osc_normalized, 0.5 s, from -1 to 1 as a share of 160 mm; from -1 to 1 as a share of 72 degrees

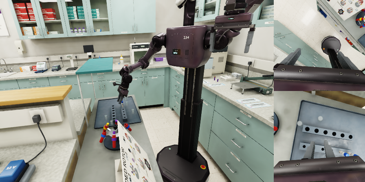R 409 -393 158, 29 -26 -92, -36 -92 14, 27. L 421 353 609, 0 0 -100, 0 -100 0, 110. Base. Camera 1098 518 684, -66 -66 -36, -70 72 -5

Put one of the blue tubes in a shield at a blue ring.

[-0.530, -0.446, -0.110, 0.116, 0.016, -0.183, 0.51, 0.001, -0.002, 0.000, 0.000, 0.000, 0.000, -1.00, 0.000, 0.000, 0.000]
